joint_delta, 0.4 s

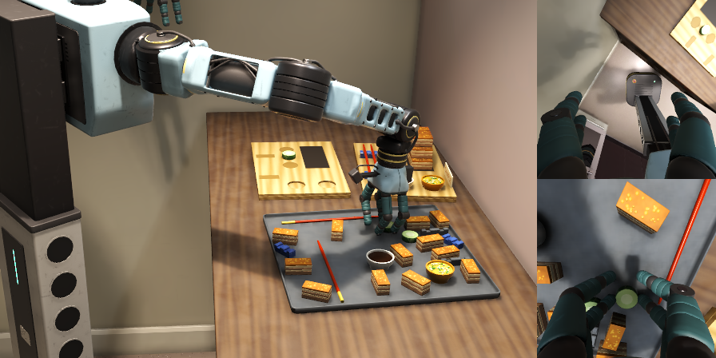R joints 96 74 -121 85 96 -70 -65, 431 -475 23, -8 2 -100, 29 96 -1, 26, tips 19 -21 131, 19 21 131, -19 23 131, -19 -23 131. L joints 148 59 -117 122 -54 97 -32, 349 218 336, 0 0 -100, 0 -100 0, 112, tips 19 66 131, 19 -66 131, -19 -66 131, -19 66 131. Torso joints 734. Base. Camera -676 -1403 789, 59 69 -43, 76 -65 2

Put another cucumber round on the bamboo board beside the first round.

R539516525555484440529501t500501500i500500500m500495499r500504500 B500500500
